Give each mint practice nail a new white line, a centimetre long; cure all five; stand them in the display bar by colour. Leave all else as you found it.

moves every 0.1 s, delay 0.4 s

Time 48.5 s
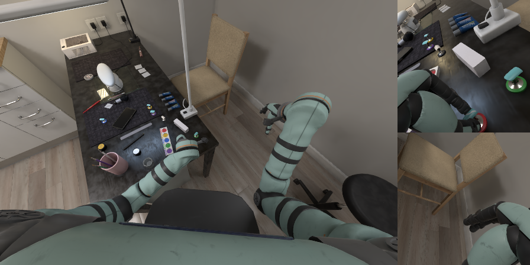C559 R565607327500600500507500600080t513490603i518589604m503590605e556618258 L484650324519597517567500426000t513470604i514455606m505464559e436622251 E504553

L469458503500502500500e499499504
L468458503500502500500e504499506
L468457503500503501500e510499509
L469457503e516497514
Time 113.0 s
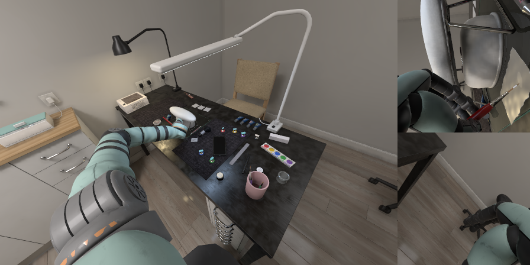C542 R607611251500600500571500570080t513490603i518589604m503590605e572622189 L445630418435561545463527411005t513471605i521455606m506452606e418573330 E546535

L503498499
L503498499
L502498499
L502497499
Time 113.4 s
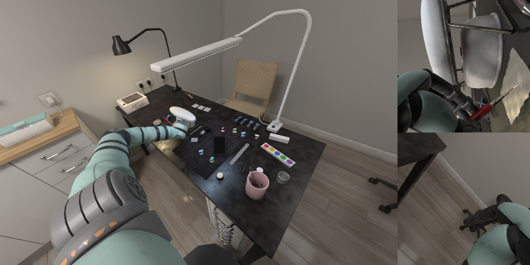C541 R607611251500600500571500570080t513490603i518589604m503590605e572622189 L445630418435561545463527411005t513471605i521455606m506452606e418573330 E546535

L502497499
L502498498
hold
L501498499
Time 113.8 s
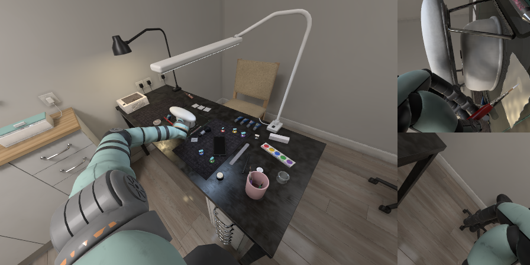C542 R607611251500600500571500570080t513490603i518589604m503590605e572622189 L446630418435561545463527411005t513471605i521455606m506452606e419574331 E546535

hold
hold
L498496498
L497496498
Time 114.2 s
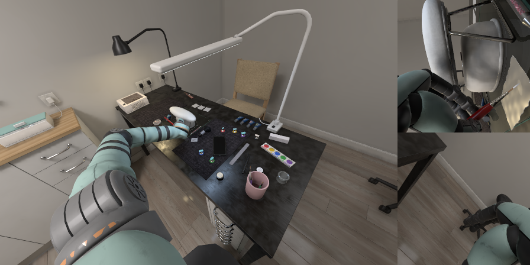C542 R607611251500600500571500570080t513490603i518589604m503590605e572622189 L447630418435561545463527411005t513471605i521455606m506452606e419574331 E546535

L495497499
L494497499
L496498498
L499499498
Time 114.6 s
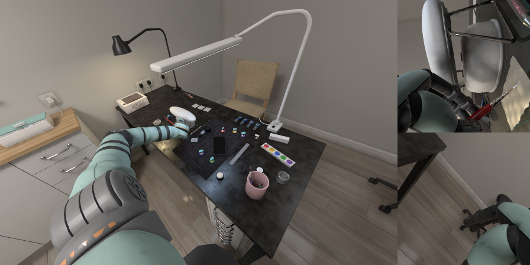C542 R607611251500600499571500570080t513490603i518589604m503590605e572622189 L447630418435561545463527411005t513471605i521455606m506452606e419574331 E546535

L501499499
L503499499
L504498499
L504497499
